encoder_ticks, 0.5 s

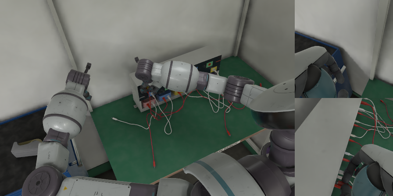R joints 73 10 -64 73 39 -105 152, 806 47 179, 29 37 -88, -8 -91 -41, 0, tips 24 46 133, 29 69 136, 9 56 79. L joints 82 55 -70 90 54 -77 91, 816 389 298, 13 -32 -94, -64 -75 16, 7, tips 24 -39 133, 26 -78 136, 8 -55 93. Torso joints 554. Base. Camera -124 405 1190, 64 -25 -73, -43 -90 -8
2876,2158,1323,2875,2494,854,3783,0,24,46,133,29,69,136,9,56,79,2983,2678,1256,3067,2658,1175,3081,7,24,-39,133,26,-78,136,8,-55,93,554,0,0,2048

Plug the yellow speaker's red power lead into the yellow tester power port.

2879,2154,1324,2863,2493,860,3777,1,27,62,125,30,53,126,9,56,79,2983,2677,1256,3064,2658,1176,3080,7,24,-39,133,26,-78,136,8,-55,92,554,0,0,2048
